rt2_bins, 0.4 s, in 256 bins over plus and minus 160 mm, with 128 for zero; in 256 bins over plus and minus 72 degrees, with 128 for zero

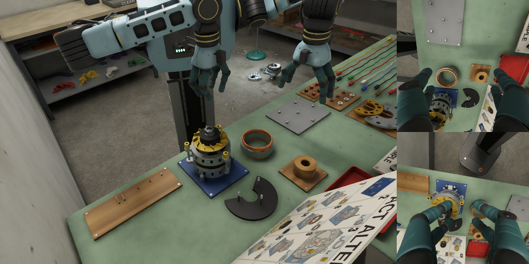R 372 -8 234, 0 0 -100, -54 84 0, 35, tips 19 -26 131, 19 25 131, -19 25 131, -19 -25 131. L 433 245 218, 0 0 -100, 87 48 0, 108, tips 19 62 131, 19 -62 132, -19 -62 132, -19 62 131. Base. Camera 974 -148 611, -75 12 -65, 22 97 -9

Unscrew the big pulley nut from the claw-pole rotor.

0 128 128 128 128 128 128 176 128 128 128 128 128 128 128 128 128 128 128 128 128 128 128 128 128 128 7 128 128 128 128 128 128 128 128 128 128 128 128 175 131 118
